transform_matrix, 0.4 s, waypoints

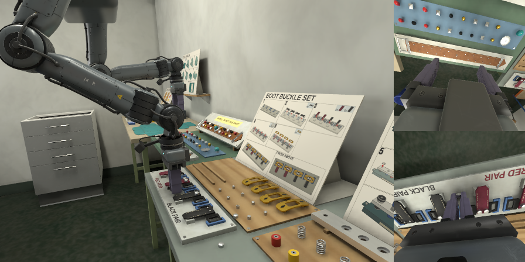R 174 -270 830, 0 0 -100, 1 100 0, 11. L 351 303 1002, 0 0 -100, 0 -100 0, 94. Base. Camera 28 -943 1130, 31 93 -20, 94 -33 -7
right matrix: -1.000 0.006 0.001 0.174 0.006 1.000 0.002 -0.270 -0.001 0.002 -1.000 0.830; gripper: 0.011
left matrix: 1.000 0.000 0.000 0.351 0.000 -1.000 0.000 0.303 0.000 0.000 -1.000 1.002; gripper: 0.094
base: 0.000 0.000 0.000

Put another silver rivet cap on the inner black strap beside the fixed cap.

right matrix: -0.937 0.007 0.348 0.169 0.005 1.000 -0.006 -0.271 -0.348 -0.003 -0.937 0.836; gripper: 0.000
left matrix: 1.000 0.000 0.000 0.350 0.000 -1.000 0.000 0.303 0.000 0.000 -1.000 1.002
